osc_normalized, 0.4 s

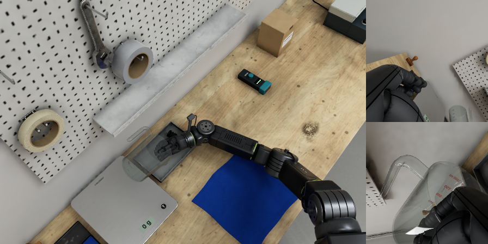R 532 -504 159, 52 69 51, 81 -21 -54, 0, tips 13 29 104, 18 39 104, 4 39 102, -10 39 102, -23 47 91. L 494 117 305, -14 -99 3, -95 15 29, 81, tips 13 10 103, 18 -89 104, 3 -89 105, -11 -90 102, -24 -88 86. Camera 452 51 1232, -1 -53 -85, -100 6 -3

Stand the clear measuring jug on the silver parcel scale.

[0.066, 0.089, 0.079, -0.366, 0.026, 0.077, 1.00, 0.006, 0.000, -0.003, 0.000, 0.000, 0.000, -0.003, 0.006, 0.007, 0.000, 0.000, 0.000, 0.000, 0.000, 0.000, 0.000, 0.000, 0.000, 0.000, 0.000, 0.000, -1.00, 0.000, 0.000, 0.000, 0.000, 0.000, 0.000, 0.000, 0.000, 0.000, 0.000, 0.000, 0.000, 0.000, 0.000, 0.000]
